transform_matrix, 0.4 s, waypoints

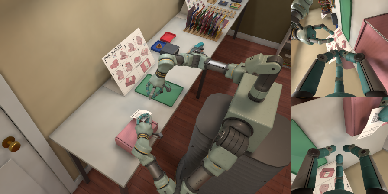R 528 24 153, 19 30 -93, 71 62 34, 22, tips 0 -19 147, 16 10 147, -16 9 147. L 480 166 143, 42 -88 -21, -35 5 -93, 0, tips 0 8 147, 5 -3 147, -6 -4 146. Base. Camera 124 775 1105, 34 -57 -75, -86 -51 0
right matrix: -0.679 0.708 0.194 0.528 0.728 0.616 0.300 0.024 0.093 0.345 -0.934 0.153; gripper: 0.022; thumb: 0.000 -0.019 0.147; index: 0.016 0.010 0.147; middle: -0.016 0.009 0.147
left matrix: -0.836 -0.354 0.420 0.480 -0.465 0.050 -0.884 0.166 0.292 -0.934 -0.207 0.143; gripper: 0.000; thumb: 0.000 0.008 0.147; index: 0.005 -0.003 0.147; middle: -0.006 -0.004 0.146
base: 0.000 0.000 0.000

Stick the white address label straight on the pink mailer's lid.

right matrix: -0.689 0.699 0.192 0.527 0.718 0.626 0.304 0.023 0.092 0.347 -0.933 0.153; gripper: 0.021; index: 0.016 0.009 0.147
left matrix: -0.835 -0.358 0.419 0.480 -0.466 0.053 -0.883 0.165 0.294 -0.932 -0.211 0.144; gripper: 0.008; thumb: 0.000 -0.007 0.138; index: -0.015 0.009 0.132; middle: 0.011 0.007 0.133
base: 0.005 0.067 0.055
